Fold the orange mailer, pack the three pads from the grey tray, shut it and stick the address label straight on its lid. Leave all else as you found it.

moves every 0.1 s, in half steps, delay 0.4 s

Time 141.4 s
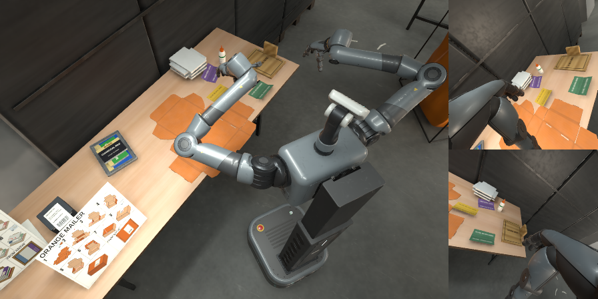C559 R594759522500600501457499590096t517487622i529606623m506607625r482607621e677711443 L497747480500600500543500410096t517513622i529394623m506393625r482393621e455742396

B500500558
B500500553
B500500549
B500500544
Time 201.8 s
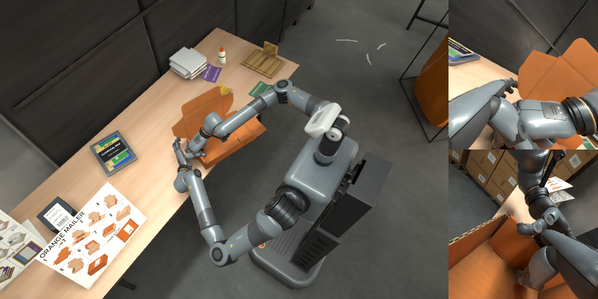C559 R451828437486599509422495437022t517529622i525566624m506568624r486565621e557768482 L449812440557527578580502440096t517533609i531373609m506372610r480373607e486799310

R500490500t501511497i499491498m500496500r500497500
R500492500t501513496i499490497m500496499r500497500 Lt499501499
Rt501515495i499489497m500496499r500497499
Rt501516495i499488497m500496499r500496499
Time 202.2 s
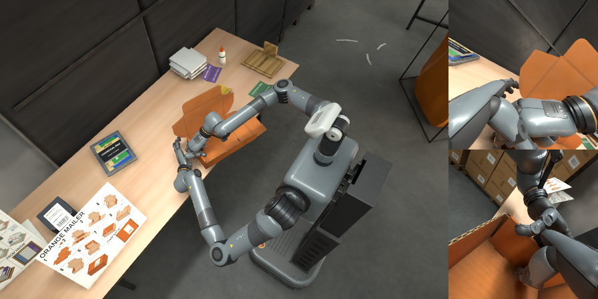C559 R451827437486599509422495437015t517533622i525564624m506565623r486563621e557767483 L449812440557527577580502440096t517533609i531374610m506372610r480373607e486799310

Rt501517494i499488496m500496499
Rt502519494i499487496m500495499 Lt498500500
Rt502521492i499486495m500495498
hold
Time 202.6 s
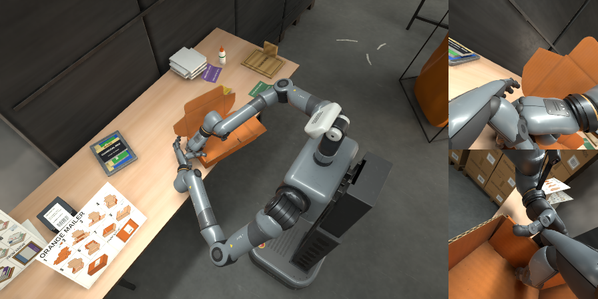C559 R450826437486599509422495437013t517533622i525563624m506562623r486561621e557767483 L449812440557527577580502440096t518534608i531373609m506372610r480373607e486799310

Rt502523492i499485495m500494498r500497499 Lt498500500
L504500502
R502502499t503524490i499483494m500493498r500496499 L509502506t498499500
R502506499t503525489 L513506508t498499500
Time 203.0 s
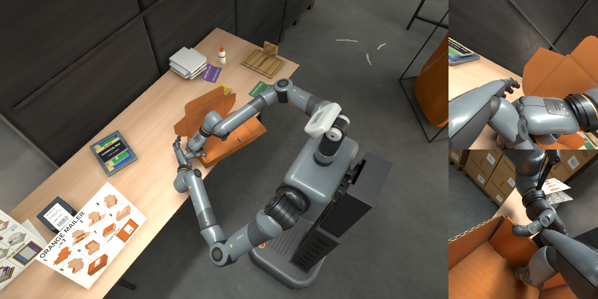C559 R450826437486599509423495437011t517534622i525562624m506561624r486560621e557767483 L449812440557527577580502440096t518535608i531373609m506372610r480373607e486799310

R500508500t503525489i499482493m500492497 L510510508
L506514505t499499501
R499502496 L504520502t499499501
L504522502
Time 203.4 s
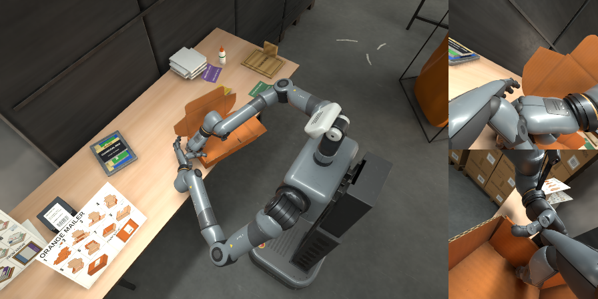C559 R450826437486599509422495437010t517535623i525561625m506561624r486559621e557767483 L450812440557527577580502440096t517535608i531373609m506372610r480373607e486799310

L505524504
Ri499485494r500496499 L506524505t494498500
L508528504t492498500
R498492497 L507530503
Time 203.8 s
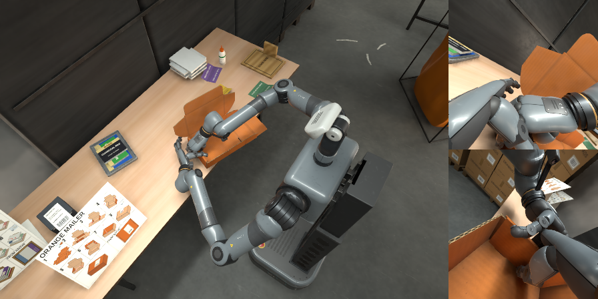C559 R451827438486599509423495437006t517536622i525559624m506558623r486558621e557768483 L450814441558527577580502440096t519535608i531373609m506372610r480373607e487800310

L508530504
R498492497 L509530503t484498500
R498496497 L509530503t481498500
R497498495 L511530505t479497500
